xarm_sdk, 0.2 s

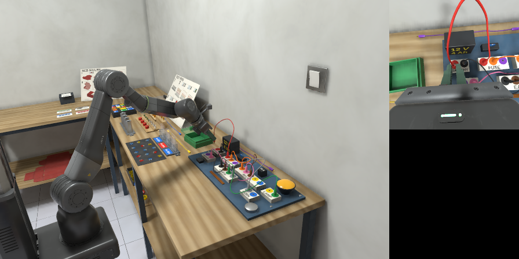R 740 85 902, 58 -6 -81, -10 -100 1, 10. Base. Camera 52 -1012 1483, 44 81 -38, 87 -49 -6
arm.set_servo_cartesian([740.4, 84.5, 902.1, 179.6, -36.0, -5.3])
arm.set_gripper_position(74)
base.move(0.0, 0.0, 0.0)

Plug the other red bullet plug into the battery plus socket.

arm.set_servo_cartesian([753.1, 82.2, 881.2, 179.7, -36.0, -5.4])
arm.set_gripper_position(3)
base.move(-0.1, 0.1, 0.0)
